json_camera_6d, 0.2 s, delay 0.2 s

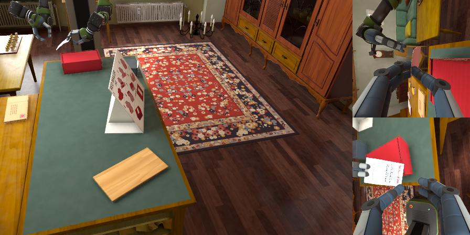R -857 -527 1845, 41 84 35, -90 43 1, 28, tips 0 -23 145, 12 22 147, -12 22 147. L -701 -513 1839, -97 22 13, 25 75 61, 0, tips 0 7 144, 12 -6 146, -12 -5 147. Base. Camera 942, 6 -79 -61
{"right": {"position": [-0.857, -0.527, 1.845], "rotation": [0.148, 0.319, -0.936, -0.901, 0.434, 0.005], "gripper": 0.028, "thumb": [0.000, -0.023, 0.145], "index": [0.012, 0.022, 0.147], "middle": [-0.012, 0.022, 0.147]}, "left": {"position": [-0.701, -0.513, 1.839], "rotation": [-0.041, -0.617, 0.786, 0.254, 0.754, 0.606], "gripper": 0.000, "thumb": [0.000, 0.007, 0.144], "index": [0.012, -0.006, 0.146], "middle": [-0.012, -0.005, 0.147]}, "base": [0.000, 0.000, 0.000]}

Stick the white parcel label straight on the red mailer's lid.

{"right": {"position": [-0.856, -0.527, 1.845], "rotation": [0.149, 0.319, -0.936, -0.901, 0.434, 0.005], "gripper": 0.029, "thumb": [0.000, -0.023, 0.145], "index": [0.012, 0.022, 0.146], "middle": [-0.012, 0.022, 0.146]}, "left": {"position": [-0.700, -0.513, 1.839], "rotation": [-0.041, -0.617, 0.786, 0.253, 0.754, 0.606], "gripper": 0.000, "thumb": [0.000, -0.007, 0.137], "index": [0.012, 0.004, 0.140], "middle": [-0.012, 0.010, 0.140]}, "base": [0.000, 0.000, 0.000]}
